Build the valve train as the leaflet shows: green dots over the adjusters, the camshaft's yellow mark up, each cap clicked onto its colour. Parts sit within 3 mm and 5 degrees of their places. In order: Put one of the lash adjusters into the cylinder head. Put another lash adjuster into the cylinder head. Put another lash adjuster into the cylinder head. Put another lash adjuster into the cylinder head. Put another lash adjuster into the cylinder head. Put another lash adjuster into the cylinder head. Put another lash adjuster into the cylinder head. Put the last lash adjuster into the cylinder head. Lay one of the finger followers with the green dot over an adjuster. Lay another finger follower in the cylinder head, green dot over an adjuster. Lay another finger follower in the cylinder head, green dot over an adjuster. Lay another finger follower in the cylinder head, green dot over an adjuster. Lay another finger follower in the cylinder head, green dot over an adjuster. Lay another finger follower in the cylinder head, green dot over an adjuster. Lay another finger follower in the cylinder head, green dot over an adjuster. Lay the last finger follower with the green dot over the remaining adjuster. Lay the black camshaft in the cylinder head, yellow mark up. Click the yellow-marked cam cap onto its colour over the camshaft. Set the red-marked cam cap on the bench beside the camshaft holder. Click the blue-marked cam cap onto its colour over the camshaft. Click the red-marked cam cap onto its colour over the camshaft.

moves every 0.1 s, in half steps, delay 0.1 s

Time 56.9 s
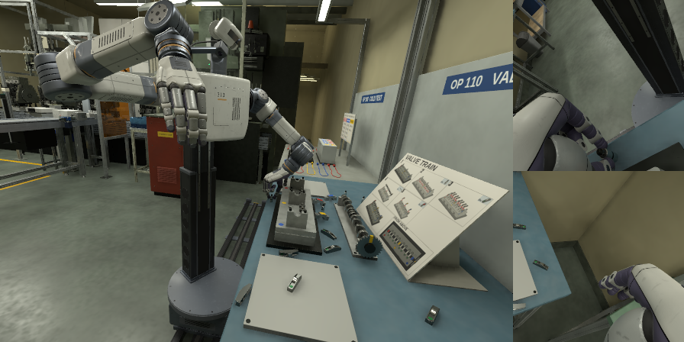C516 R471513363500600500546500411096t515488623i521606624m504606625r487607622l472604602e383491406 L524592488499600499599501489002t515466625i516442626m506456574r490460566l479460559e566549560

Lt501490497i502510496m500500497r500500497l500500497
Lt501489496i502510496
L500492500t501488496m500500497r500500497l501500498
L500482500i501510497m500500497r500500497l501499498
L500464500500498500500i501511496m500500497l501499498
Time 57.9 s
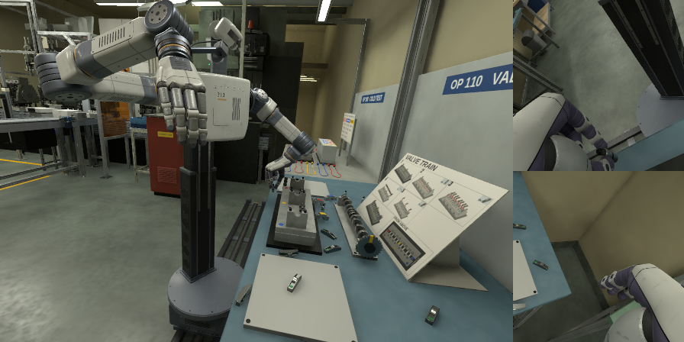C516 R471513363500600500546500411096t515488623i521606624m504606625r487607622l472604602e383491406 L525576486499600499600501492001t515465624i516444625m507456566r490459558l479460553e570544556

L527404412502488499500
L532426393500488500500
L537454378500488500500m500499499r500499499
L539480373500488500500
L537518381502490499500
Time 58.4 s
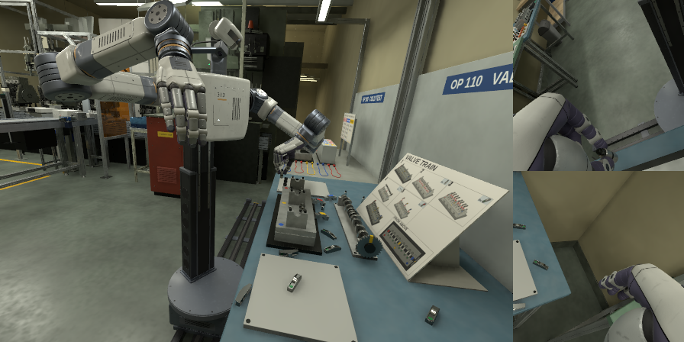C516 R471513363500600500546500411096t515488623i521606624m504606625r487607622l472604602e383491406 L530557466499600499600501501001t515465624i516444625m507455563r490459557l478459551e571537537

L531552398499490498500
L519578433499492498500
L511584468
L504572491
L502550499
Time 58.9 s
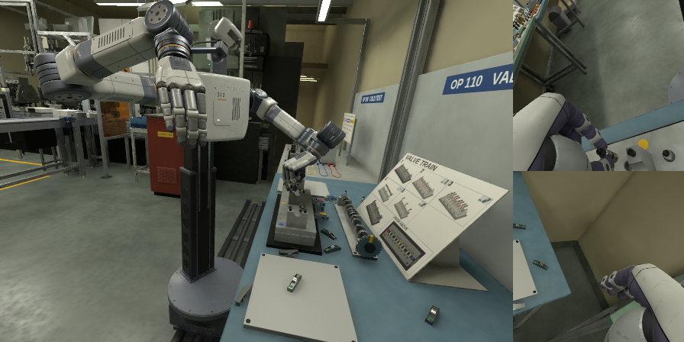C516 R471513363500600500546500411096t515488623i521606624m504606625r487607622l472604602e383491406 L537570446499600501600501508001t515465624i516444625m507455563r490458556l478459551e564537523

L500528500
L498516501
hold
hold
hold
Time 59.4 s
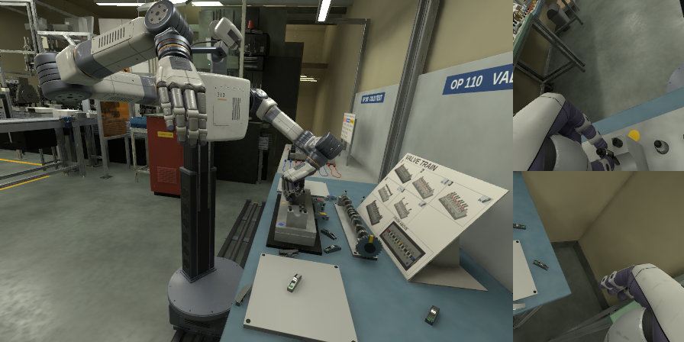C516 R471513363500600500546500411096t515488623i521606624m504606625r487607622l472604602e383491406 L537576446499600500600501508001t515465624i516444625m507455563r490458556l478459551e564539523

hold
L502502499503500501500
L502506499505500501500
L502508499
L502510499
L500510500
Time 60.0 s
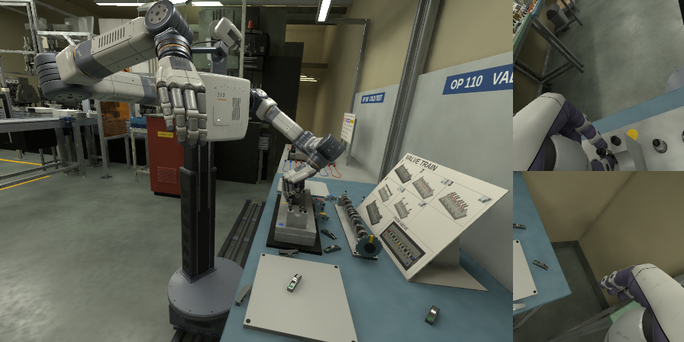C516 R471513363500600500546500411096t515488623i521606624m504606625r487607622l472604602e383491406 L537577446499600502600501508001t515465624i516444625m507455563r490458556l478459551e563538522

L500512500
L500512500
L500512500
L500512500
L500510500
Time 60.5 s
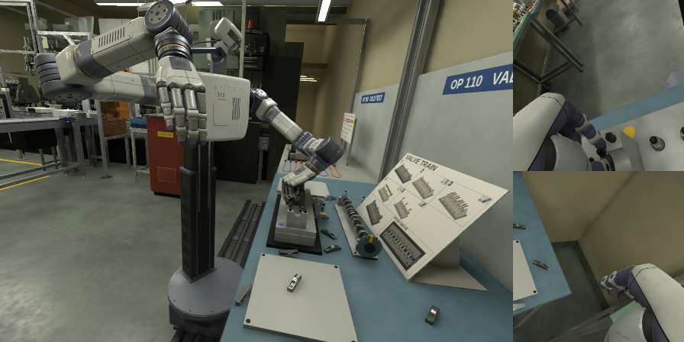C516 R471513363500600500546500411096t515488623i521606624m504606625r487607622l472604602e383491406 L537580446499600502600501508001t515465624i516444625m507455563r490458556l478459551e562539523

L500506500
hold
hold
Lt500492498i501508497r500499500
Lt500497499i500503499
L502498499t500501500i500499500r500501500
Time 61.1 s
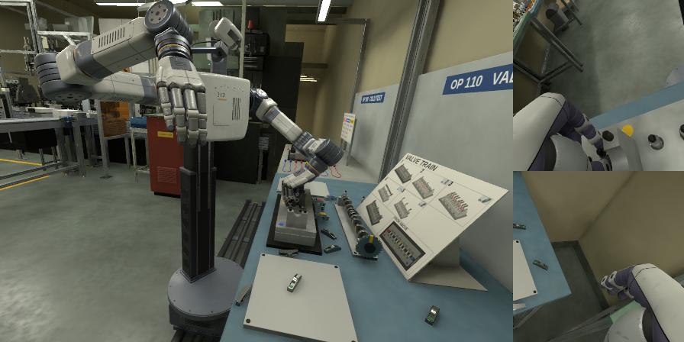C516 R471513363500600500546500411096t515488623i521606624m504606625r487607622l472604602e383491406 L537581446499600502600501508001t515466624i516443625m507455563r490458556l478459551e562540523

L502494499t500503500i499497500r500501500
L500490500t500505500i499495500e507492500
L500482500t500507500i499491500m500502503r500500503l500500503
L500466500t500504500i499493500m500501503r500501504l500501503
L502446503500498500500m500501507r500501507l501502506
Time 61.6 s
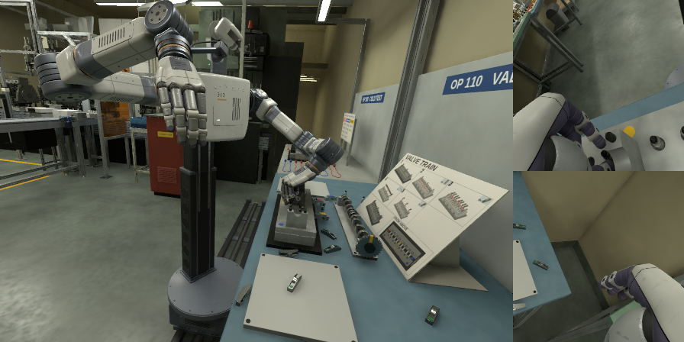C516 R471513363500600500546500411096t515488623i521606624m504606625r487607622l472604602e383491406 L537579445499600502600501508010t515471624i515437625m507455563r490458557l478459552e563539523

L512426512500494500500m500500504
L530414527500490500500r500500504l500500503
L562426554500484500500i500501500m500500502l500500502
L588442578500478500500r500500502
L607468595500474500500m499500502
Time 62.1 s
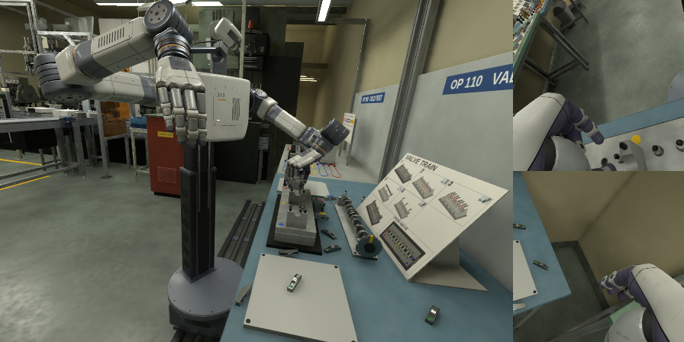C516 R471513363500600500546500411096t515488623i521606624m504606625r487607622l472604602e383491406 L544561452499600502599501516013t515473624i515433625m507457570r490459565l479460558e571533532

L610482600500472500500m499500502l500500501e541488617
L613494601500468500500m500500502e533486622
L612498599500468500500m500500502e523484619
L612502599500466500500m500500502e513484613
L613506601500466500500m500500502e507482607
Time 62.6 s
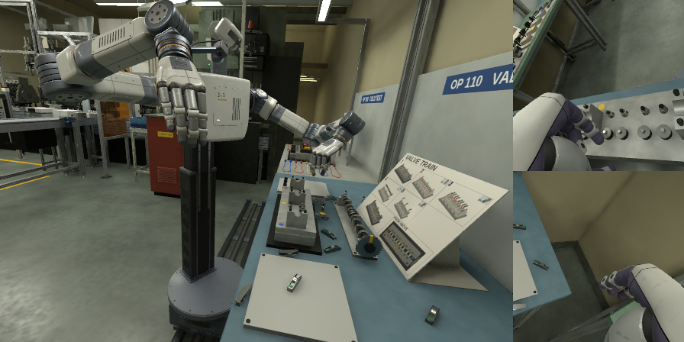C516 R471513363500600500546500411096t515488623i521606624m504606625r487607622l472604602e383491406 L571558475499600501592501540013t515473624i515433625m506457572r490459566l478461560e579530560

L613512601500466500500e502480601
L612516599500468500500
L609526598499468498500
L605536596499468498500
L599552590501470497500
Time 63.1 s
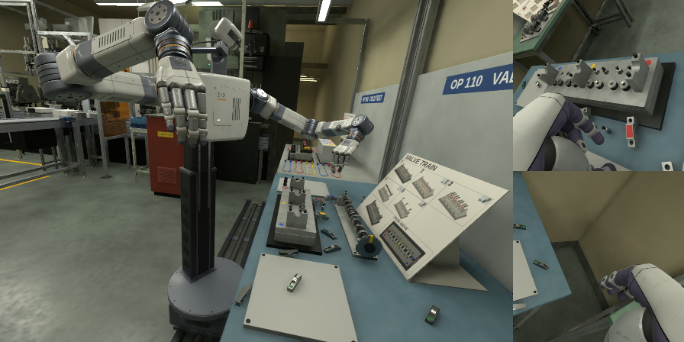C516 R471513363500600500546500411096t515488623i521606624m504606625r487607622l472604602e383491406 L597562499499600499577501564012t515473624i515434625m506457574r490459566l478461560e578526581

L592566581502474499500
L569578562502480499500
L547582540499484498500
L523570519501490497500
L510552508502494499500
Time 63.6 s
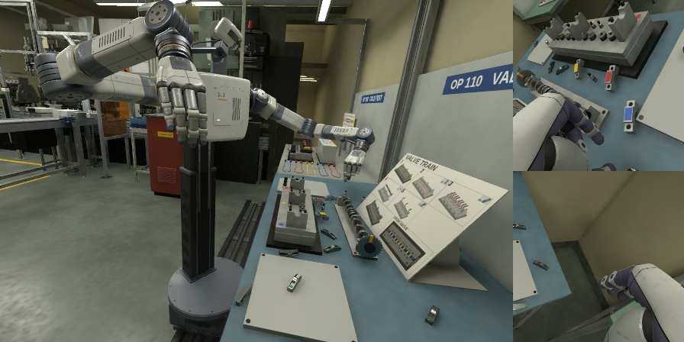C516 R471513363500600500546500411096t515488623i521606624m504606625r487607622l472604602e383491406 L614576514499600499565501576012t515473624i515434625m506457574r490459566l478461560e576527586

L500528500
L498516501
L500508500
hold
hold
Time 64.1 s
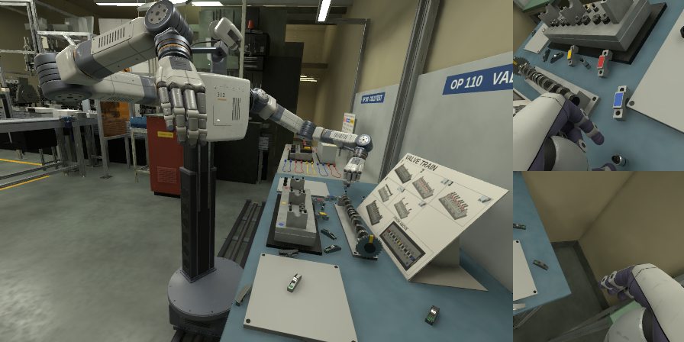C516 R471513363500600500546500411096t515488623i521606624m504606625r487607622l472604602e383491406 L615584515499600500563500578012t515473624i515434625m506457574r490459566l478461560e575530585

hold
L499512498499500498500
L498526501
L498534501e497506499
L500532500498500501500
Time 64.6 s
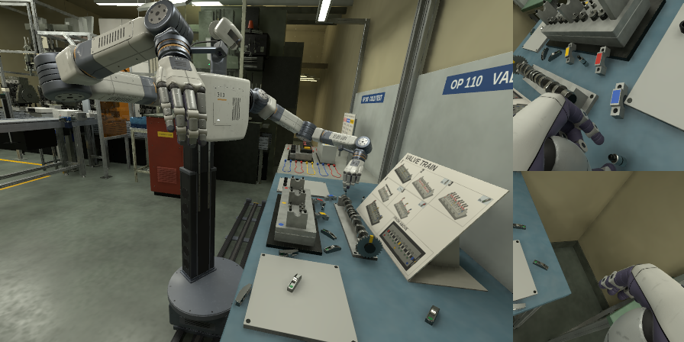C516 R471513363500600500546500411096t515488623i521606624m504606625r487607622l472604602e383491406 L615588515500600500563500578012t515473624i515434625m506457574r490459566l478461560e574531585

L500526500
L500520500
L500512500
L500506500
hold
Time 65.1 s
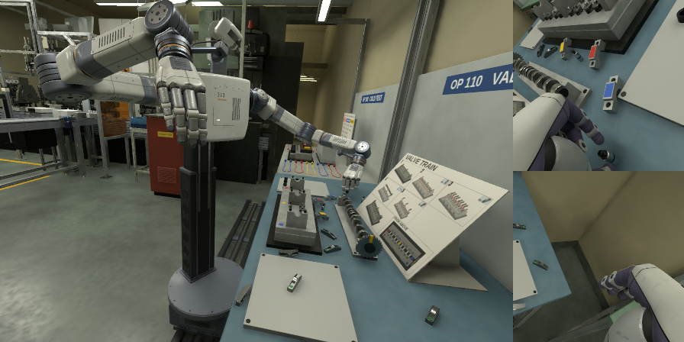C516 R471513363500600500546500411096t515488623i521606624m504606625r487607622l472604602e383491406 L615592515500600499563501578012t515473624i515434625m506457574r490459566l478461560e574532584

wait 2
Lt500496500i500505500
hold
Li501505500
Lt500497500i501506500
Lt500497500
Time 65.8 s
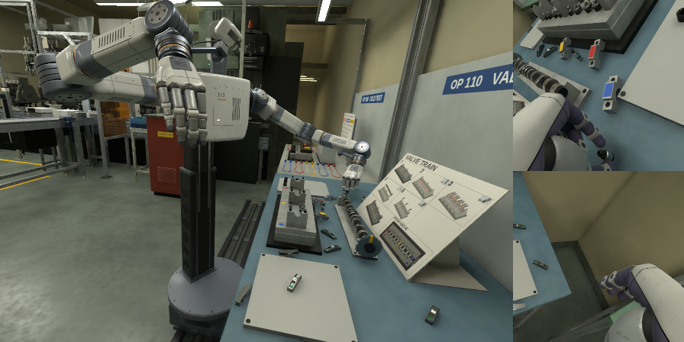C516 R471513363500600500546500411096t515488623i521606624m504606625r487607622l472604602e383491406 L615592515500600499563501578006t515469624i516439626m506457574r490459566l478461560e574532584

Lt500497500i500505500
Lt500497500i501506500
Lt500499500i500503499
Lt500495498i501506497m500500499r500500499l500500499
Lt501490497i502509496m500500497r500500497l501500497
